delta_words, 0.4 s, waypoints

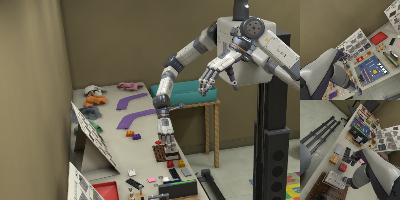R 38 854 1691, 0 100 0, 11 0 -99, 42, tips 15 18 124, 24 76 125, 6 75 125, -10 40 62, -22 39 56. L 202 411 1206, 0 100 0, 99 0 17, 96, tips 15 12 123, 21 -106 124, 4 -106 125, -13 -107 122, -28 -104 102. Base. Camera 948, -2 34 94, 100 7 0

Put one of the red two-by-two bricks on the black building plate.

R left 6 down 33 near 37 tipaway 0 close 1t500499499i500500500m500500500r500500503l501500503 L right 0 B500500500
